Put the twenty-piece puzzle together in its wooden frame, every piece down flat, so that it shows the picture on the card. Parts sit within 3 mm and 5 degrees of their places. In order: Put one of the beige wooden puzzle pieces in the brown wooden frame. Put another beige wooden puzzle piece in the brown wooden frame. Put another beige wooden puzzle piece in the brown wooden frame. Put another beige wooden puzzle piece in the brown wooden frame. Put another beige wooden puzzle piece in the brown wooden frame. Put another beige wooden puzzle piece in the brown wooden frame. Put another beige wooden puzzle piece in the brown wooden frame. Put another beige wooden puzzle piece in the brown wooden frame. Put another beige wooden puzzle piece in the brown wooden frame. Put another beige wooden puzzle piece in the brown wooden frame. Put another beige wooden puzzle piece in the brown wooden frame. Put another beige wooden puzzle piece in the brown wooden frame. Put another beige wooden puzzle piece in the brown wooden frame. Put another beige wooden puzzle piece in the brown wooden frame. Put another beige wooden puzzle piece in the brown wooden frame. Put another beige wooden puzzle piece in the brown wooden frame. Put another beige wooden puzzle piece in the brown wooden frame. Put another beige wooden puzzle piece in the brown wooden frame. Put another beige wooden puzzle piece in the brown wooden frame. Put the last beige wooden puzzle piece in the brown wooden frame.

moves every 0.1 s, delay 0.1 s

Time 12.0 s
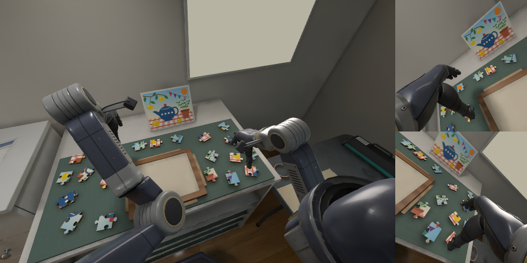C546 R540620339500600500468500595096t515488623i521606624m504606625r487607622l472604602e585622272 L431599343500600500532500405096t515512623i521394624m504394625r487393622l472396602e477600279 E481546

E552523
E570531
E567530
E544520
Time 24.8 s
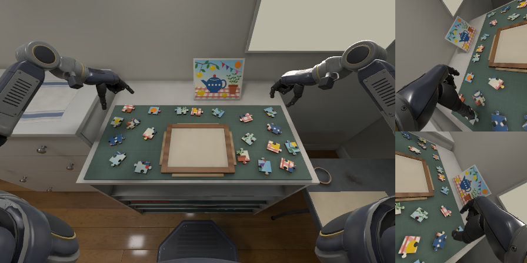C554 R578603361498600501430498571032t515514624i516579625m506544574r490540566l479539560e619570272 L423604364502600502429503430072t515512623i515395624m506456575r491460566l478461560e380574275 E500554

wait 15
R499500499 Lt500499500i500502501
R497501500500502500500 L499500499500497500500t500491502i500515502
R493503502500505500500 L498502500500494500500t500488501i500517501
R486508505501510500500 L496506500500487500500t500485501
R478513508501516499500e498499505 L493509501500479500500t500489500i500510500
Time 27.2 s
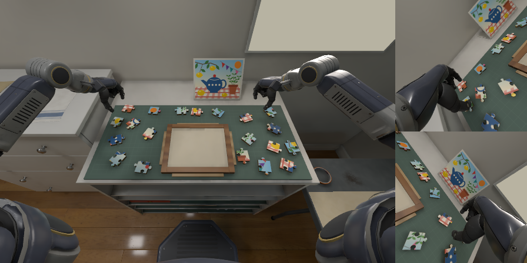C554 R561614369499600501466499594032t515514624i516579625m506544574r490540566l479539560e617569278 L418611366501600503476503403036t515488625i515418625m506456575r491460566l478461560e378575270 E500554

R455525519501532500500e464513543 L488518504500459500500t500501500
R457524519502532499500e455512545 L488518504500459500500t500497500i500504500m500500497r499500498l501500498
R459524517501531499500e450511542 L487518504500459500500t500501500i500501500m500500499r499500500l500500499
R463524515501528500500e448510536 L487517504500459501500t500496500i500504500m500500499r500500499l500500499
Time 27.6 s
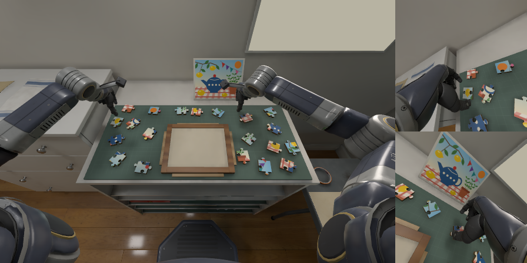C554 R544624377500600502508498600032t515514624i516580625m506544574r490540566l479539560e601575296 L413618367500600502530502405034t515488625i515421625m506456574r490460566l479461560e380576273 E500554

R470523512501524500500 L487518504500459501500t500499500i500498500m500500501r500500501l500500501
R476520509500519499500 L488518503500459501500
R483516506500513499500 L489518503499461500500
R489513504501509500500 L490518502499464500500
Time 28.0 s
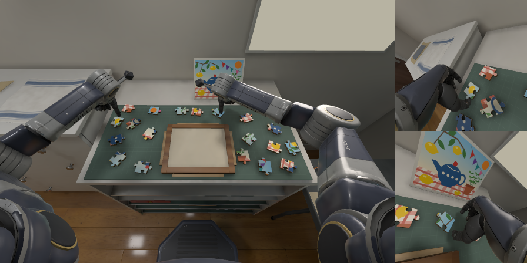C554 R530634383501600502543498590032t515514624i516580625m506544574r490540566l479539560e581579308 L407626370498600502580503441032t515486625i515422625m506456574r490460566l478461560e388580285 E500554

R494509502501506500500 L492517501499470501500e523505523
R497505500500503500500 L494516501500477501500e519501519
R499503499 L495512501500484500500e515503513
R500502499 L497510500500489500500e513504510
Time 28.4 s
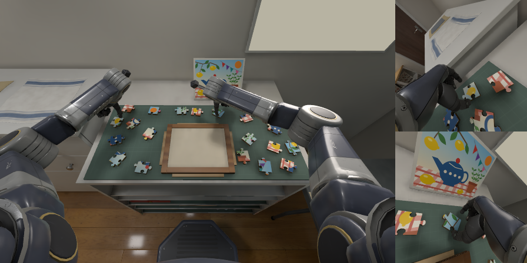C554 R527638384502600502552497585032t515514624i516580625m506544574r490540566l479539560e574581310 L403634371497600501599503483033t515486625i515421625m506456574r490460566l478461560e397583294 E500554

L499508499500493500500
L500505499500496500500
L500503499
hold
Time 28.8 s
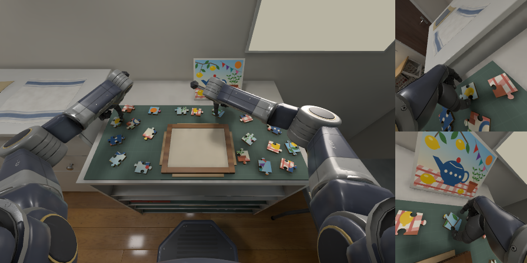C554 R526639384502600502552497585032t515514624i516580625m506544574r490540566l479539560e573581310 L402639371498600500600502496033t515486625i515421625m506456574r490460566l478461560e401584297 E500554

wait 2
R500500499
R500502499
R501504499
R501505499
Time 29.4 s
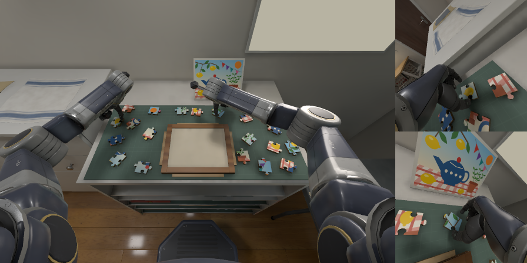C554 R526640384502600502552497585032t515514624i516580625m506544574r490540566l479539560e573582310 L402639371498600500600502496033t515486625i515421625m506456574r490460566l478461560e401585297 E500554

R501504499
R500504499
R500504499
R501504499
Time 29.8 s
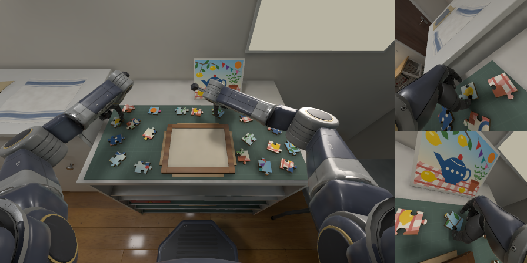C554 R526642384502600502552497585032t515514624i516580625m506544574r490540566l479539560e573583310 L402639371498600500600502496033t515486625i515421625m506456574r490460566l478461560e401585297 E500554

R501504499
R501505499
R500505499
R500504499
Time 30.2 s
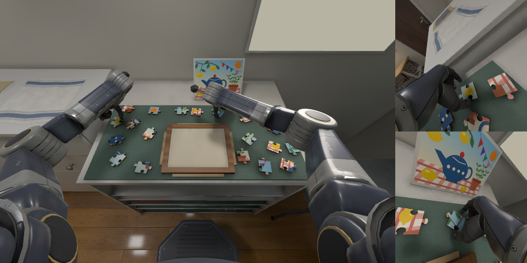C554 R526644385502600502552497585032t515514624i516580625m506544574r490540566l479539560e572584310 L402639371498600500600502496033t515486625i515421625m506456574r490460566l478461560e401585297 E500554

R501504499
R501504499
R501499499i499500500
hold
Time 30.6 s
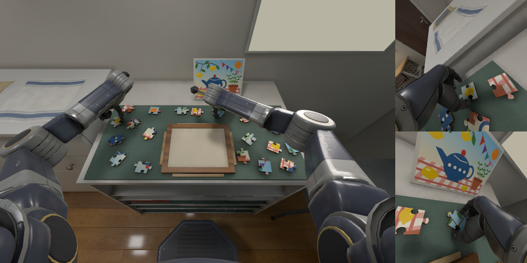C554 R526646385502600502552497585033t515514624i516580625m506544574r490540566l479539560e572585310 L402639372498600500600502496033t515486625i515421625m506456574r490460566l478461560e401585297 E500554

hold
hold
hold
hold
hold
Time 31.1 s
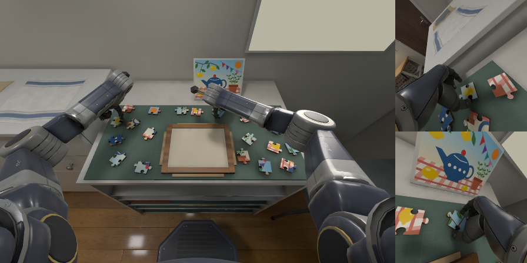C554 R526646385502600502552497585033t515514624i515580625m506544574r490540566l479539560e572584310 L402639371498600500600502496033t515486625i515421625m506456574r490460566l478461560e401585297 E500554

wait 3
Rt500505500i500495500
hold
Rt500505500i501495500
Rt500499500i500498500
Rt500503500i501496500m500500499r500500499l500500499
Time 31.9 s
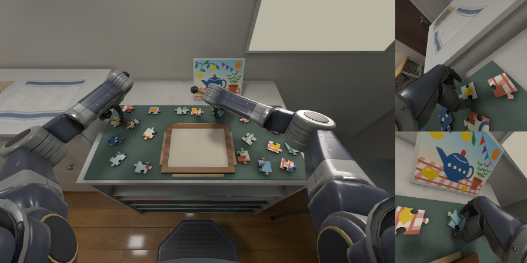C554 R526646385502600502552497585028t515517624i515576625m506544574r490540566l479539560e572584310 L402639371498600500600502496033t515486625i515421625m506456574r490460566l478461560e401585297 E500554

Rt500504499m500500497r500500497l500500498
Rt500505499i500496499l500500497
Rt500506499i500496499m500500497r500500497
Rm500500497r500501498l500501498
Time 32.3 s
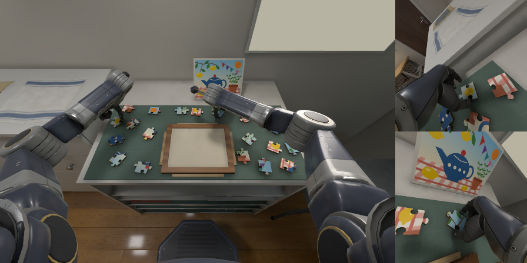C554 R526646385502600502552497585027t515518624i515575625m506544572r490540564l479539558e572584310 L402639371498600500600502496033t515486625i515421625m506456574r490460566l478461560e401585297 E500554

Ri500495500m500500497r500501498
Rt501504500l500501499
R501496498
R501489498
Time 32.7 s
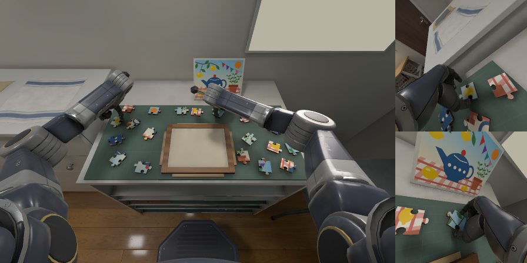C554 R526646385502600502552497585027t515518624i515575625m506544569r490541561l478540556e572584310 L402639371498600500600502496033t515486625i515421625m506456574r490460566l478461560e401585297 E500554

R499483498500499501500
R497480497500497501500
R494482494500492500500
R489485491500485500500
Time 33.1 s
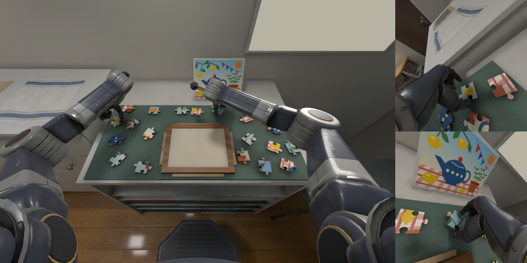C554 R526639384501600502550498587027t516517624i515575626m506544568r490541561l478540555e574582310 L402639371498600500600502496033t515486625i515421625m506456574r490460566l478461560e401585297 E500554

R482490488500477500500e513495497
R476494485500469500500e514496496
R472497482500465500500e513499495
R470499480500463500500e512499495
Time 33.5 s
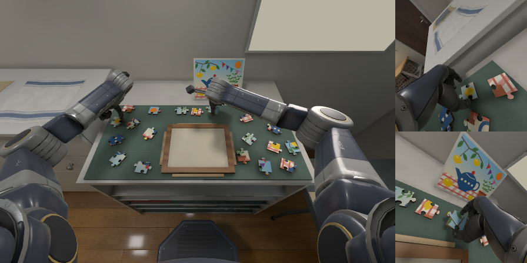C554 R518635379501600502518497598027t516517624i514575626m506544568r490541561l478540555e579580308 L402639371498600500600502496033t515486625i515421625m506456574r490460566l478461560e401585297 E500554

R470499480500462501500e509499496
R470499481500462501500e505498498
R469500481500462501500e500497501
R470499481500463501500
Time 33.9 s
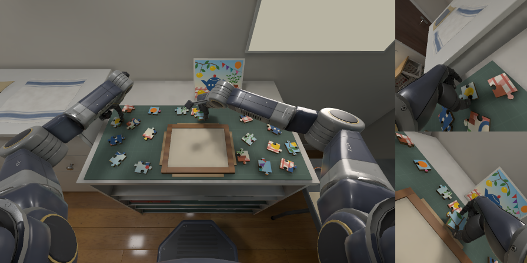C554 R504635371500600502461498592027t516517624i514575626m506544568r490541561l478540555e583580307 L402639371498600500600502496033t515486625i515421625m506456574r490460566l478461560e401585297 E500554

R470499481500463501500
R469499481500462500500
R470500482500463500500
R472501483500466501500
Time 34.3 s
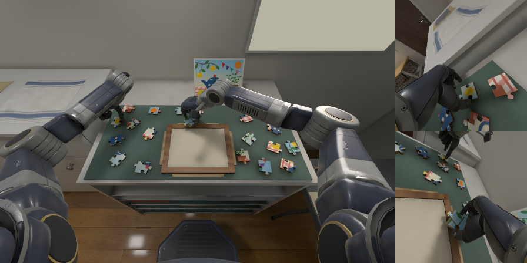C554 R492635364498600502421498561027t516517624i514575626m506544568r490541561l478540555e580580308 L402639371498600500600502496033t515486625i515421625m506456574r490460566l478461560e401585297 E500554

R476503484500470501500t499505499i501496499
R481505487500476500500e475504506
R486506490500482500500e479501505
R491505493500487500500
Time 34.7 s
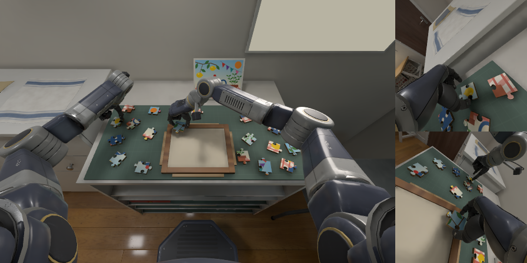C554 R479636357498600500401498513027t515518624i515575625m506544568r490541561l478540555e569583311 L402639371498600500600502496033t515486625i515421625m506456574r490460566l478461560e401585297 E500554

R495505495500491500500
R497504497500495501500
R499503498
R501502498500499500500
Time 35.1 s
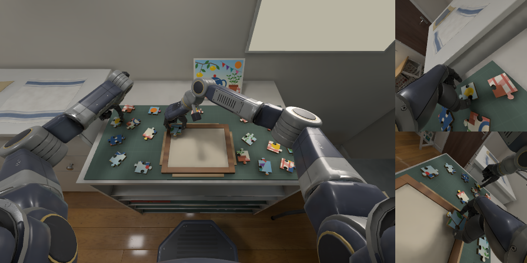C554 R475639355497600500400497498027t514518624i515575625m506544568r490541561l478540555e564584312 L402639371498600500600502496033t515486625i515421625m506456574r490460566l478461560e401585297 E500554

hold
hold
Rt501504500
hold
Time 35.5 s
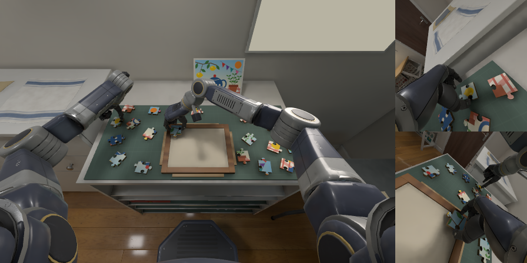C554 R475639355497600500400497497027t514518624i515575625m506544568r490541561l478540555e564584312 L402639371498600500600502496033t515486625i515421625m506456574r490460566l478461560e401585297 E500554

hold
hold
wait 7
R502499499500499500500 L501504498
L501509498
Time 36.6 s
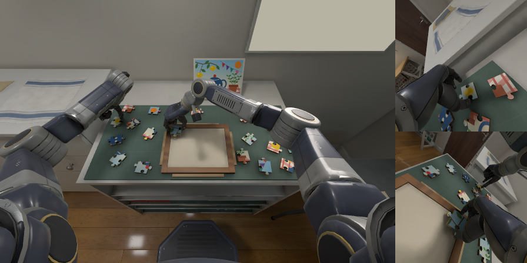C554 R475639355497600500400497497027t515518624i515575625m506544568r490541561l478540555e564584312 L402639371498600500600502496033t515486625i515421625m506456574r490460566l478461560e401585297 E500554

R502500499500499500500 L500511498
L501510499
R501501498500499500500 L501507499500499500500
R501503498 L501504499
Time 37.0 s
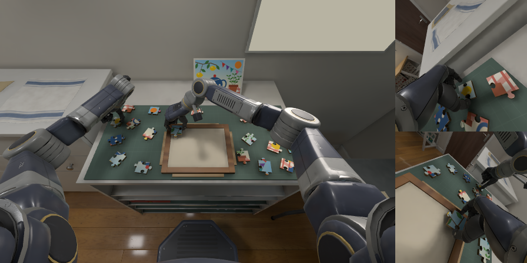C554 R476640355497600499400497495027t515518624i515575625m506544568r490541561l478540555e563584312 L402644371498600500600502496033t515486625i515421625m506456574r490460566l478461560e402587296 E500554

R501504499 L501502499
R501503499
R501502499
R501501499
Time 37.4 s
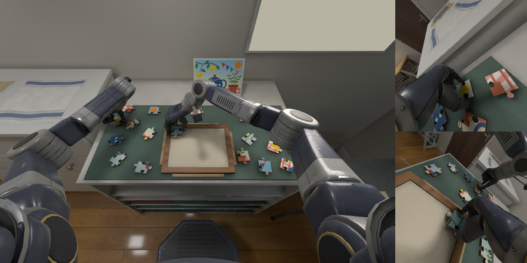C554 R476641355497600499400497495027t515518624i515575625m506544568r490541561l478540555e563585311 L402645371498600500600502496033t515486625i515421625m506456574r490460566l478461560e403587296 E500554

hold
Rt502505500
hold
hold
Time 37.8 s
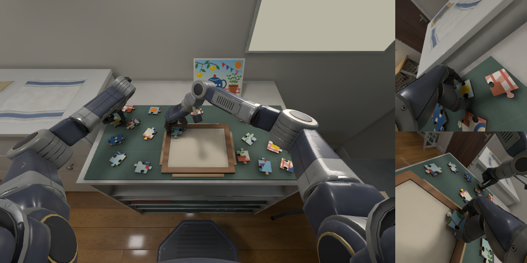C554 R476642355497600499400497495027t515518625i515575625m506544568r490541561l478540555e563586311 L402645371498600500600502496033t515486625i515421625m506456574r490460566l478461560e403587296 E500554

hold
Rt500502500i500498500 L500500498t500495500i500505500
Rt499500500i500499500
Rt500498500i500502500 Lt500495500i500505500
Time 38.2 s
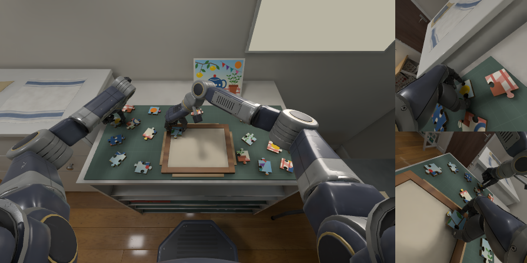C554 R476642355497600499400497495027t517518625i515575625m506544568r490541561l478540555e563586311 L402645371498600500600502496033t515486625i515421625m506456574r490460566l478461560e403588296 E500554

Rt500497500i500503500 Lt500500499i500501500
Rt500497500i500503500 L501500499t500496499i500504499m500500499r500500499l500500499
Rm500500501r500500501l500500501 Lm500500497r500500497l501500497
Rt499499500m500500503r500500502l500500502 L501499499t500495500
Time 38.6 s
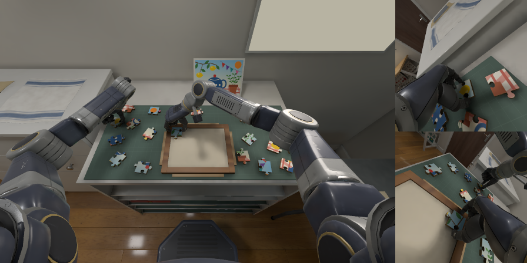C554 R476642355497600499400497495031t516515625i515578625m506544568r490541561l478540555e563586311 L401646371498600500600502496029t515484624i515424625m506456574r490460566l478461560e403588296 E500554

Rm500500504r500499503 Lm500500497r500500497
Ri500501500m500500504r500499503l500500502 Lm500500497r500499498l500499498
Rm500500503r500500502 Lr500499498
Rr500500502
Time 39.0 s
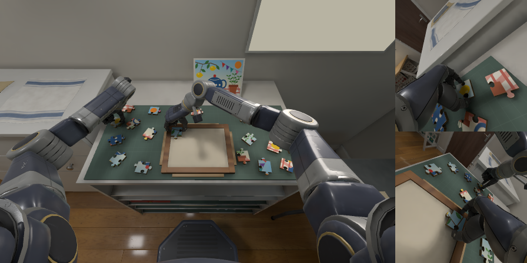C554 R476642355497600499400497495033t515514625i515579625m506544572r490540564l478540557e563586311 L402646371498600500600502496028t515483624i515425625m506456570r490460562l479461557e403588296 E500554

hold
Rl501499501
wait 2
R501495499 L501492499
R502490499 L501485499
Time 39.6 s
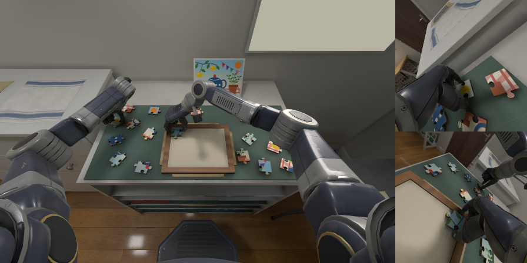C554 R476642355497600499400497495033t515514625i515579625m506544574r490540566l479539559e563586311 L402645371498600500600502496028t515483625i515425625m506456568r490459561l479460556e403588296 E500554

R505487498 L502480498500503500500
R510487497 L504479497500507500500
R520489495 L509482496500513500500e489492494
R532491493 L513486494500520500500e485494489
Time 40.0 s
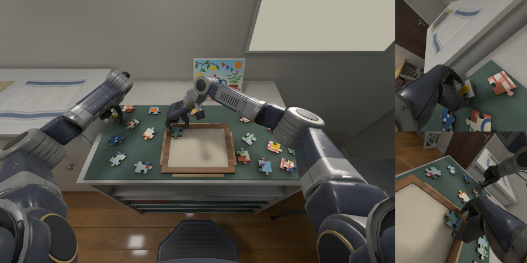C554 R479636354497600500400497495033t515514625i515579625m506544574r490540566l479539559e566584311 L403637371498600500599502489027t515483625i515425625m506456568r490459561l479460556e400585295 E500554

R545495491e537501488 L518491492500529500500e481498481
R554498490e542503482 L521495490500536500500e479500476
R558499489e542505477 L523498489500539500500e479500473
R559499489500499500500e540506474 L524499490500540500500e481500473
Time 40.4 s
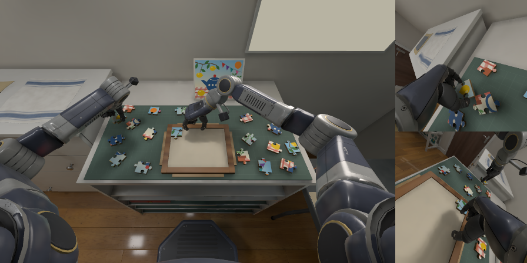C554 R499635351497600500400497495033t515514625i515579625m506544574r490540566l479539559e582585306 L410634367498600501583503444027t515483625i515425625m506456568r490459561l479460556e391584287 E500554

R560499489e536505473 L524499490501540500500e482498474
R560500489e533503471 L523499490501540499500e484496475
R560500490e529502471 L523499490500541499500e486494477
R561500490e526501471 L523499490500541499500e489491482
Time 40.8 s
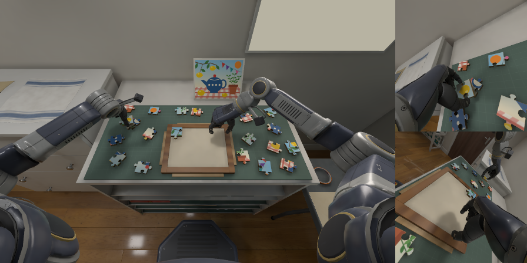C554 R526634346497600501400497494033t515514625i515579625m506544574r490540566l479539559e599587292 L421634363499600502534503406027t515483625i515425625m506456568r490459561l479460556e383583275 E500554

R561500489e523500471 L523499490500540499500e491488488
R560500489e520498473 L523499491500540500500e493486494
R560500490e517497475 L523499491500541500500e496487499
R560500490e514496477 L523499491500541499500
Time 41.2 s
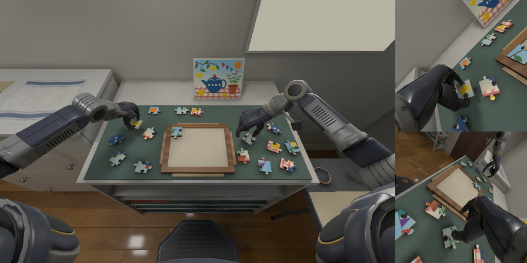C554 R553634342497600500400497494033t515514625i515579625m506544574r490540566l479539559e610587278 L432634359500600502472502404027t515483625i515425625m506456568r490459561l479460556e378577269 E500554

R560500490499499500500e512495480 L522499491500540499500
R559500490e510494484 L523499491500541499500
R556501490e508493487 L524499491500541499500
R551502491500500499500e506493490 L524499491500541499500
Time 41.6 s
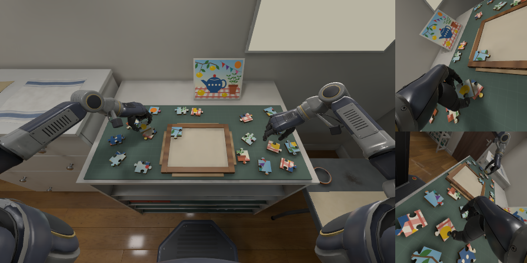C554 R579635337496600500400496493033t515514625i515579625m506544574r490540566l479539559e616585268 L442634355501600502421502439027t515483625i515425625m506456568r490459561l479460556e379577272 E500554

R542504492e504495495 L523499491500541499500
R533505493 L523500491500541500500
R523506495 L522500490500541500500
R516506497 L522499490500541500500
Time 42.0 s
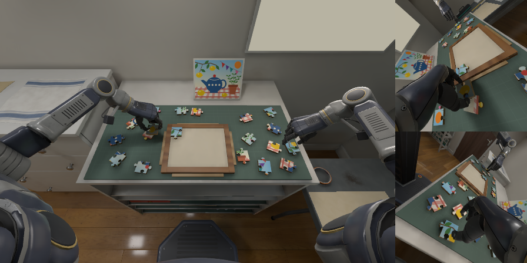C554 R597637334497600500400497493033t515514625i515579625m506544574r490540566l479539559e618584264 L452634351503600501400503497027t515483625i515425625m506456568r490459561l479460556e387580284 E500554

R509505497 L523499490500540500500e532493538
R504503498 L523500490500540500500e535490537
R502502498 L522500490500541500500e538491533
R500501499500499500500 L522499490500540500500e541492531
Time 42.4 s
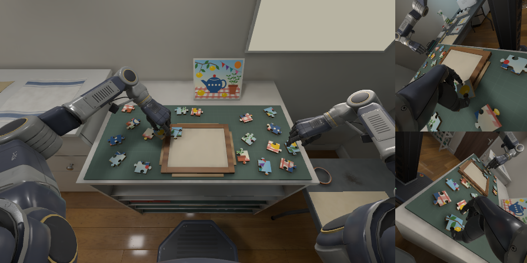C554 R601639333497600500400497493033t515514625i515579625m506544574r490540566l479539559e618584264 L463634347503600499418503557027t515483625i515425625m506456568r490459561l479460556e400578299 E500554

L521500491500538500500e541493526
L519503491500534500500e539493522
L516504493500528501500e533496514
L512505494501523501500e528499511
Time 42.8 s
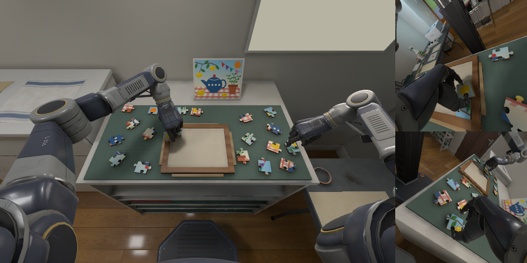C554 R601639333497600500400497492033t515514625i515579625m506544574r490540566l479539559e618584264 L472635343501600497461503592027t515483625i515425625m506456568r490459561l479460556e417575310 E500554

L508506495500516500500e520501506
R499499499 L505506496500511500500e515501504
L503506497500507500500e511500503
L501504498500504500500
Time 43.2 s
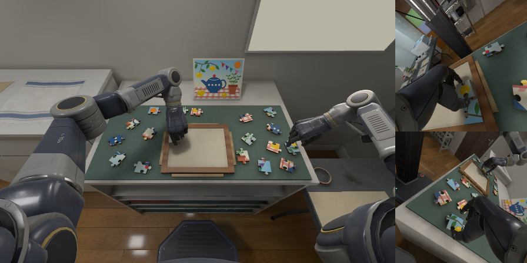C554 R601639333497600500400497492033t515514625i515579625m506544574r490540566l479539559e618584264 L476638342500600497483503599027t515483625i515425625m506456568r490459561l479460556e426575314 E500554

L500502499
hold
hold
hold
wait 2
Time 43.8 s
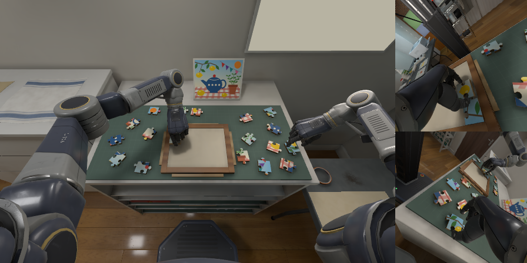C554 R601640333497600500400497492033t515514625i515579625m506544574r490540566l479539559e618584264 L476639342500600497485503599027t515483625i515425625m506456568r490459561l479460556e428575314 E500554

hold
hold
hold
R497499499 L498500499
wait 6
R499504498 L499500499500501500500
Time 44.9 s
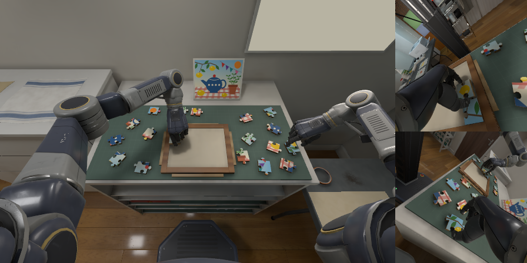C554 R600640333497600500400497492033t515514625i515579625m506544574r490540566l479539559e618584264 L476639342500600497485503599027t515483625i515425625m506456568r490459561l479460556e427575314 E500554

R499509498 L498500499500502500500
R499510499 Lt499496499i501504500r500499499l500500499
R499509499 L499500500
R499507499 L499501500
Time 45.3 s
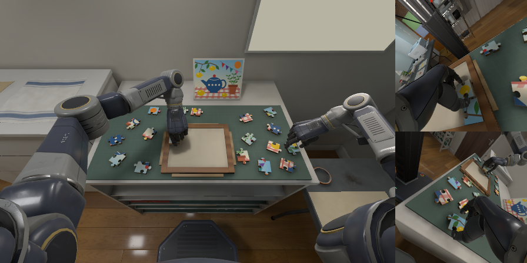C554 R600643333497600500400497492033t515514625i515579625m506544574r490540566l479539559e617586264 L475639342500600497487503599027t515483624i515425625m506456568r490459561l479460555e428575314 E500554

R499504499 L499502499
R498502499
L499501498
hold
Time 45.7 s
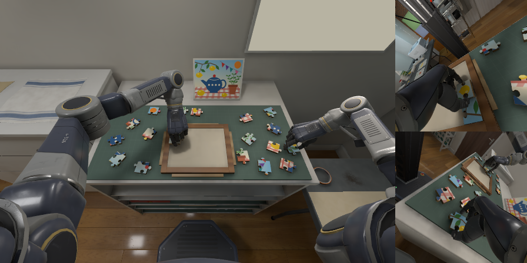C554 R600646333497600500400497492033t515514625i515579625m506544574r490540566l479539559e616587265 L475640342500600497487503599027t514483624i515425625m506456568r490458560l478460555e428575314 E500554

L499500499
hold
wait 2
Rt500505499i500495500 Lt501498500i500502500
Lt501500500i500501500
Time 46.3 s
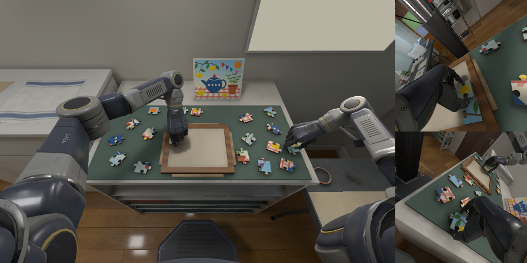C554 R600646333497600500400497492033t515514625i515579625m506544574r490540566l479539559e616587265 L475640342500600497487503599027t514483624i515425625m506456568r490458560l478460555e428575314 E500554

Rt500505500i500495500 Lt500502500i500499500
Rt499499500i500499500 Lt499503500i500497500
Rt500503500i501496500m500500499r500500499
Rm500500497r500500497l500500498 Lt500501500m500500501r500500501l500500501
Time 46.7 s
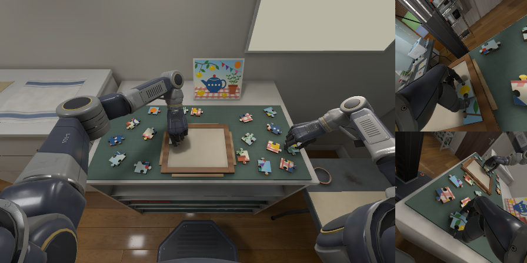C554 R600646333497600500400497492028t515517625i515576625m506544574r490540566l479539559e616587265 L475640342500600497487503599030t514484624i515423625m506456568r490458560l478460555e428575314 E500554

Rt500505499i500496499 Lm500500503r500500502l500500502
Rt500505499i500496499m500500497r500500497l500500497 Lm500500504l500500503
Rm500500497r500501498 Lm500500504r500500502l500500502
Rr500501498l500501498 Lr500500502l500500502
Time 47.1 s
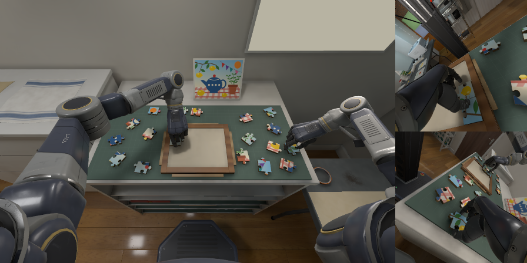C554 R600646333497600500400497492027t515517624i515575625m506544571r490540563l479539557e616587265 L475640342500600497487503599032t514485624i515421625m506456571r490459562l478460557e428575314 E500554

Lt501500500m500500502r500500502
R499496499 L499497499
R499489499 L499494499r500501501l501500501
R497483500e503491500 L497491498r500501501
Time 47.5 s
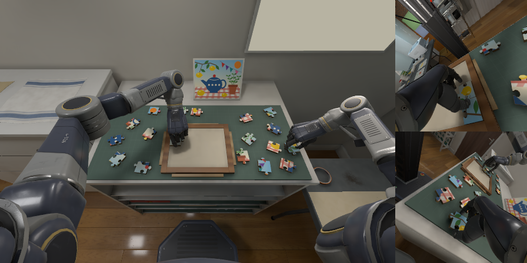C554 R600644333497600500400497492027t515518624i515575625m506544569r490541561l478540555e616587265 L475639342500600497487503599032t515485624i515421625m506456574r490459564l478460558e428575314 E500554

R493480500500502500500e504490498 L493489496501498500500l501501501
R485481501500506499500 L485490494501493500500r500501501
R474485503500511500500 L474493491500488499500
R461490505500516500500 L461495487499482499500e454503479
